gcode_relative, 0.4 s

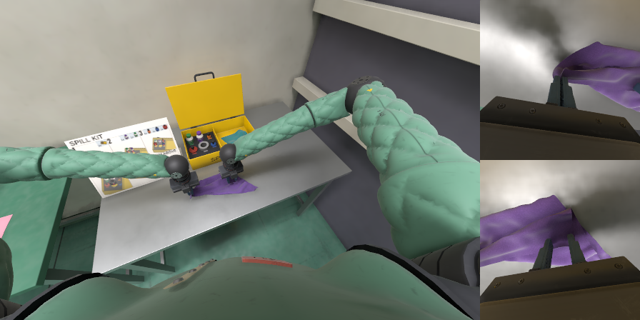R 573 -2 28, 0 -1 -100, 32 -95 0, 30. L 502 198 61, 0 0 -100, 29 -96 0, 3. Base. Head -5 52. Camera 140 -4 755, 61 -6 -79, -9 -100 0

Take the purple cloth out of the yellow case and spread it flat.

T1 G91 G1 X0.3 Y-0.2 Z-13.5 A0.2 B0.2 C-0.2 S25.8
T2 G91 G1 X-0.4 Y-0.1 Z0.3 A0.0 B0.0 C0.0 S5.3
